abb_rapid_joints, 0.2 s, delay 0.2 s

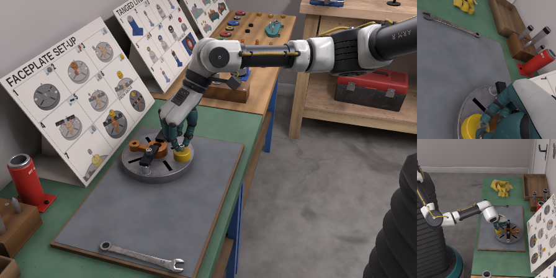R joints 5 56 90 76 -64 -34, 441 -478 79, -1 0 -100, 86 51 -1, 0, tips 14 36 123, 16 59 125, 7 44 71, -10 40 63, -21 40 57. Torso joints 428. Base. Camera 520 268 633, -15 -80 -58, -98 19 0
MoveAbsJ [4.7,56.3,90.2,75.8,-63.7,-34.3], vmax, fine, tool0;
g_MoveTo 0.4;
Set_thumb [14.3,36.2,123.3];
Set_index [15.6,59.2,125.4];
Set_middle [6.5,43.9,71.3];
Set_ring [-9.7,40.4,63.1];
Set_little [-21.1,39.6,56.8];
Set_torso [427.7];
Set_base [0.0,0.0,0.0];

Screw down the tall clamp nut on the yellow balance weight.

MoveAbsJ [-5.0,52.7,102.7,40.0,-57.5,20.7], vmax, fine, tool0;
g_MoveTo 0.0;
Set_thumb [16.8,46.7,119.6];
Set_index [18.6,44.4,120.4];
Set_middle [6.6,43.9,66.3];
Set_ring [-9.7,40.4,59.5];
Set_little [-20.8,40.0,53.5];
Set_base [0.0,-0.1,0.0];
